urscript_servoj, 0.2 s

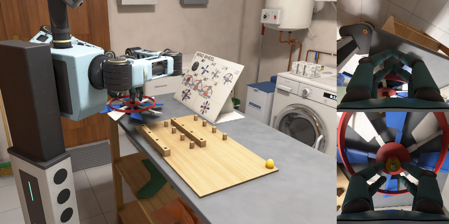R joints 89 13 -91 85 -91 88 -158, 464 13 78, 0 0 -100, 64 77 0, 31, tips 19 -23 131, 19 24 131, -19 23 131, -19 -23 131. L joints 109 42 -125 94 -67 62 33, 501 184 45, -3 -17 -99, 99 -15 0, 0, tips 19 5 130, 19 -8 130, -19 -6 131, -19 7 131. Torso joints 687. Base. Camera -609 -862 553, 78 50 -37, 54 -84 0
servoj([1.5476, 0.2219, -1.5916, 1.4889, -1.5911, 1.5429, -2.7511]) # right
rq_move(185) # right
set_thumb([0.019, -0.023, 0.131]) # right
set_index([0.019, 0.024, 0.131]) # right
set_middle([-0.019, 0.023, 0.131]) # right
set_ring([-0.019, -0.023, 0.131]) # right
servoj([1.9035, 0.7315, -2.1771, 1.6371, -1.1774, 1.0889, 0.5674]) # left
rq_move(255) # left
set_thumb([0.019, 0.005, 0.130]) # left
set_index([0.019, -0.008, 0.130]) # left
set_middle([-0.019, -0.006, 0.131]) # left
set_ring([-0.019, 0.007, 0.131]) # left
set_torso([0.687])
set_base([0.000, 0.000, 0.0000])

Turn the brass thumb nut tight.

rq_move(201) # right
set_thumb([0.019, -0.019, 0.131]) # right
set_index([0.019, 0.020, 0.131]) # right
set_middle([-0.019, 0.019, 0.131]) # right
set_ring([-0.019, -0.019, 0.131]) # right
set_thumb([0.019, 0.004, 0.130]) # left
set_index([0.019, -0.004, 0.129]) # left
set_middle([-0.019, -0.003, 0.129]) # left
set_ring([-0.019, 0.003, 0.129]) # left
set_base([0.000, 0.000, 0.0003])
